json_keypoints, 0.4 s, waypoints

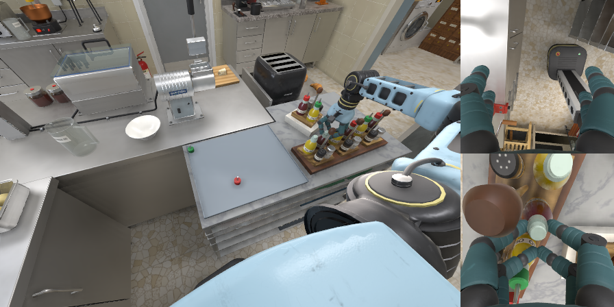R 348 -644 112, 0 0 -100, 98 18 0, 18, tips 19 -16 130, 19 17 130, -19 5 126, -19 -5 126. L 357 359 357, 0 0 -100, 0 -100 0, 112, tips 19 66 131, 19 -66 131, -19 -66 131, -19 66 131. Base. Head -30 52. Camera 117 -38 613, 53 -31 -79, -50 -87 0
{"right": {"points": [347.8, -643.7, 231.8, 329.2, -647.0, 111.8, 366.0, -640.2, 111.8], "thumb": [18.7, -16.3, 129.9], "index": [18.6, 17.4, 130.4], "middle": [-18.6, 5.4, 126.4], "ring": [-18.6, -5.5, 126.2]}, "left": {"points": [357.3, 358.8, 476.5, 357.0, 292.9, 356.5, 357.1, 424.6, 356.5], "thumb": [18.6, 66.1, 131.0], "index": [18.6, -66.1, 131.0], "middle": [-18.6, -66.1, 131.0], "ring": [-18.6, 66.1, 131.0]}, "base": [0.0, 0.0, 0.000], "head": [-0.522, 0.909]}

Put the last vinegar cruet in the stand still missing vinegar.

{"right": {"points": [347.7, -643.9, 250.3, 321.6, -648.5, 130.4, 373.3, -639.0, 130.3], "thumb": [18.7, -28.8, 130.3], "index": [18.6, 30.4, 130.7], "middle": [-18.6, 20.2, 128.4], "ring": [-18.6, -19.8, 128.2]}, "left": {"points": [357.3, 358.7, 476.5, 357.1, 292.8, 356.6, 357.1, 424.5, 356.5]}, "head": [-0.521, 0.908]}
